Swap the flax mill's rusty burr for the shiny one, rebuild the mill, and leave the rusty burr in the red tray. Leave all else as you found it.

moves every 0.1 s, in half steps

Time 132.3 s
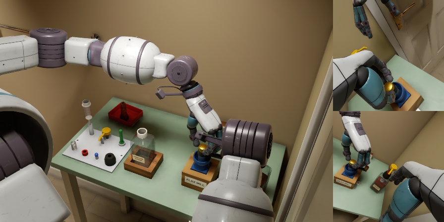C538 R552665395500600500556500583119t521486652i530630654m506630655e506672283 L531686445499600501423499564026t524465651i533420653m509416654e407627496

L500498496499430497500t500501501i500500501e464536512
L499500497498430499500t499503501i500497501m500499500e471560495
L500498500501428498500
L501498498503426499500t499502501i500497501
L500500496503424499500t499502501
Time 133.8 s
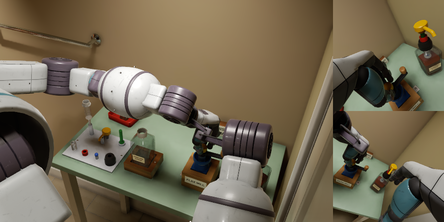C538 R552665395500600500556500583119t521486652i530630654m506630655e506672283 L532686444500600500433500426019t522460652i533423653m509419654e415646482

L499500502500588500500t502475492i499512497m499513495
L498500504498600499500t502475491m500513495e437470561
L497500505496596498500t502473490i498509497m500513495
L502500505496588498500t501477492i498508498m500512496
L502500505498578499500t501480493i498506498m500511496e479456530
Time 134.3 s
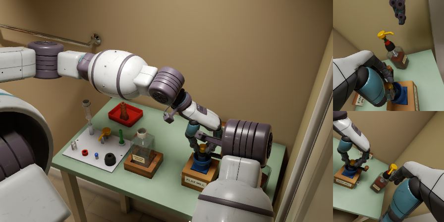C538 R552665395500600500556500583119t521486652i530630654m506630655e506672283 L531686444500600501400500503016t523460652i533425653m508420654e402638495

L502500505498572499500t500482494i499505498m500509497
L503500506496570500500t499486496i499503499m500507498
L504500505496570500500t498489497i499502499m500506498
L504500505498570499500t498490497m500505498
L504500505498570499500t498490497i500502499
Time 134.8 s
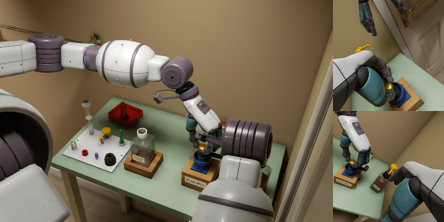C538 R552665395500600500556500583119t521486652i530630654m506630655e506672283 L531686445501600501423500564018t524460652i533424653m508420654e404632497

L507500504497572501500
L505502503499578502500t497488496i499504499m500506497
L506500501500578500500t498491497i499503499m500504498e569490454
L506500501500572500500t499498500i500501500m500501500e570476456
L507500499499560502500t500501500i500499500m500500501e563460464
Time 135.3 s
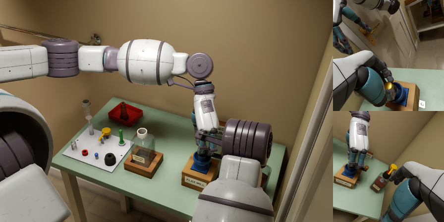C538 R552665395500600500556500583119t521486652i530630654m506630655e506672283 L531686445501600500480500598019t524461652i534423654m508420654e418631487

L505500498499536502500m500499500
Lt499501500i500499500
L503500499499500502500i500499500m500498500
L502500501500486500500t499502500i500496500m500496500
L501500498502454501500t499503500m500497500e458500534
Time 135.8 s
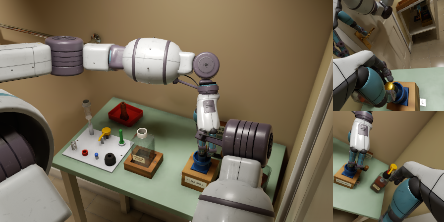C538 R552665395500600500556500583119t521486652i530630654m506630655e506672283 L532686445500600500481500598025t524464653i534420654m508417654e422628485

L498500499502424501500i499497500m500499500
L496498498500418500500i500499500
L496500498498424499500t499502500i500499500m500500501
L499498497499428497500t498502500i500498500m500499500
L499498497499428497500t498503500i500498501e454506525
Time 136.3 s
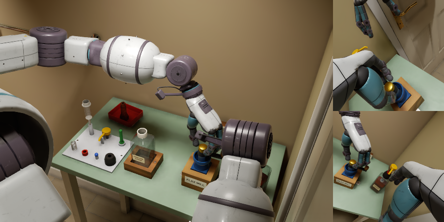C538 R552665395500600500556500583119t521486652i530630654m506630655e506672283 L532686445499600501421499562030t523467653i534417654m508416654e407626497

L500500496498430499500i500498501e462548506
L499502497498430499500e473562494
L500502500501428498500
L503496499503424499500
L502500496503422499500
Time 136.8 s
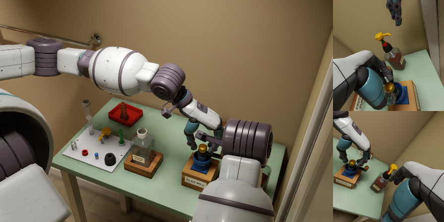C538 R552665395500600500556500583119t521486652i530630654m506630655e506672283 L532686445500600499400500499033t522469653i534415655m508415654e402636497

L503502495503418499500
L502500496502408501500
L503498495502404501500t499499501i500502500m501501501
L504500497504416502500t499496501i500505500m501504501e559518448
L504500497504436502500i500505500
